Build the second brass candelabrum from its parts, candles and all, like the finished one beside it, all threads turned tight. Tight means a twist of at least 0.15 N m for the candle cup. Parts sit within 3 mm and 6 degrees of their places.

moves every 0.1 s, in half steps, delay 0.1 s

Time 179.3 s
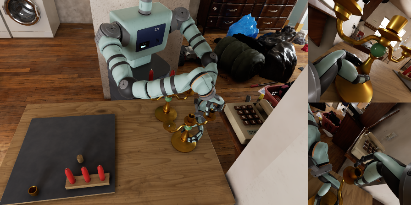C545 R573651390502600499600498498014t498520605i527555606m505538558e483636406 L551686383415526454452499588032t514485604i518441605m504440605e589649491

Rt508510500i495490498
Rt508506500i495493498
Rt508506500
Rt508505500i494494498
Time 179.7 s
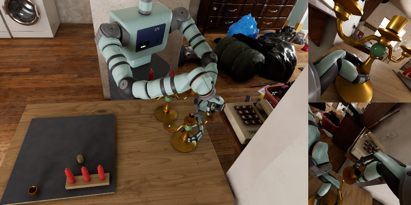C545 R573651390502600499600498498007t499525605i526551606m505538558e483636406 L551686383415526454452499588032t514485604i518441605m504440605e589649491

Rt510505499i494495498
Rt511505499i493495498
Rt512506498i493494497
Rt512507498i493493497
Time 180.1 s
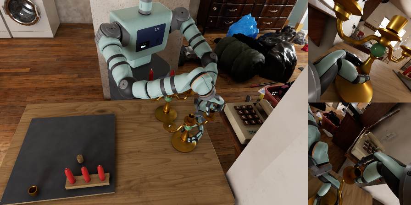C545 R573651390502600499600498498011t504522605i521554606m505538558e483636406 L551686383415526454452499588032t514485604i518441605m504440605e589650491

Rt511508498i494492498
hold
Rt505500500i497501500
Rt503497500i499504500
